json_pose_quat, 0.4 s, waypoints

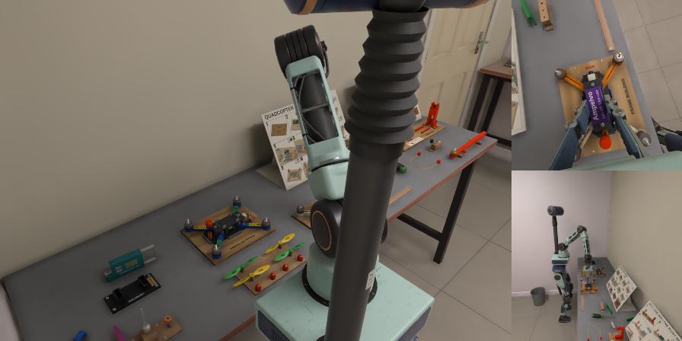R 344 -400 76, 0 -34 -94, -100 -1 0, 33. Base. Camera -278 466 833, 66 -54 -53, -64 -77 -1
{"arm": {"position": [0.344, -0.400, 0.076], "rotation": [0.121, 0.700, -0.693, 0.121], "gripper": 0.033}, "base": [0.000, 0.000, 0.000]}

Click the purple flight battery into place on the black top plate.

{"arm": {"position": [0.345, -0.400, 0.067], "gripper": 0.022}}
